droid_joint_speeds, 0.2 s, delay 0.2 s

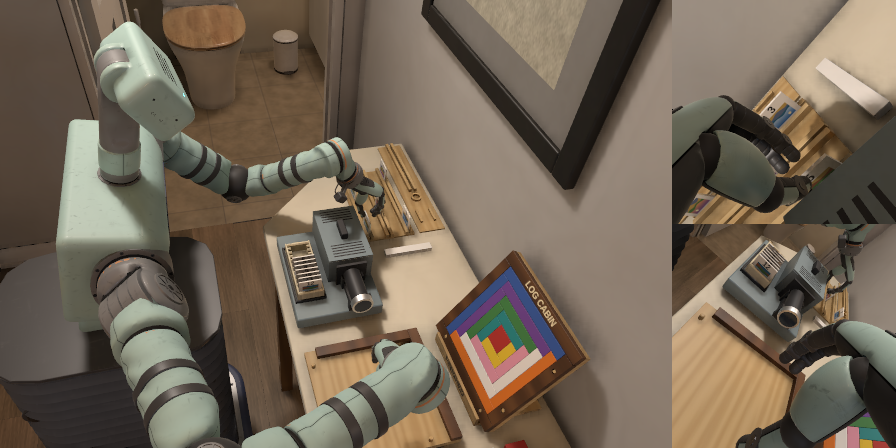R joints 47 99 -38 105 155 -77 -45, 442 -350 172, 0 0 -100, 18 98 0, 68, tips 13 -1 104, 18 80 105, 4 79 105. L joints 46 17 -14 102 49 -116 66, 584 141 70, 0 0 -100, -100 1 0, 13, tips 13 -26 104, 17 -52 105, 3 -52 105. Torso joints 178. Base. Camera 206 -782 1013, 22 67 -71, 96 -26 5

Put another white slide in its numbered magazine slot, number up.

[0.00, 0.00, 0.00, 0.00, 0.00, 0.00, 0.00, 0.15, 0.000, 0.000, 0.000, 0.000, 0.000, 0.000, 0.000, 0.000, 0.000, -0.02, 0.02, -0.03, -0.05, -0.06, 0.12, -0.05, 0.83, 0.000, 0.000, 0.000, 0.000, 0.000, 0.000, 0.000, 0.000, 0.000, 0.000, 0.000, 0.000, 0.00]
